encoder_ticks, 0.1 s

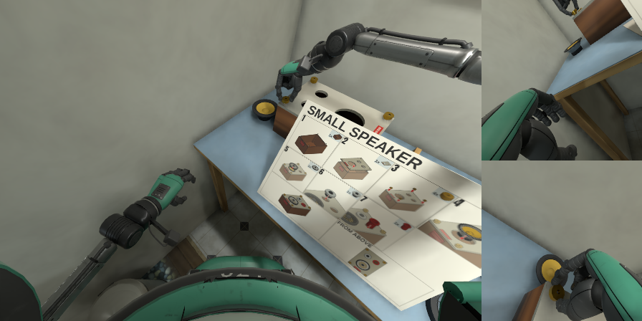R joints 96 43 -99 81 93 -45 -2, 621 -156 155, 0 0 -100, 77 64 0, 5, tips 4 32 124, 26 58 125, 7 45 69, -10 42 62, -21 40 56. L joints -32 33 -7 128 14 -22 7, 369 166 -6, 39 -15 -91, -84 35 -41, 46, tips 15 -17 124, 21 -77 125, 4 -77 125, -13 -77 121, -27 -79 109. Torso joints 263. Base. Head 0 50. Camera 122 -10 526, 56 1 -83, 0 -100 -1
3145,2538,921,2969,3102,1537,2021,5,4,32,124,26,58,125,7,45,69,-10,42,62,-21,40,56,1689,2425,1968,3504,2212,1796,2129,46,15,-17,124,21,-77,125,4,-77,125,-13,-77,121,-27,-79,109,263,0,0,2048,2047,2617

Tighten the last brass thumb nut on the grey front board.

3145,2538,921,2969,3101,1538,2022,0,16,40,121,19,51,121,7,45,69,-10,42,61,-21,40,56,1688,2425,1968,3504,2212,1796,2129,46,15,-17,124,21,-78,126,4,-78,125,-13,-77,121,-28,-79,109,263,0,0,2048,2047,2616
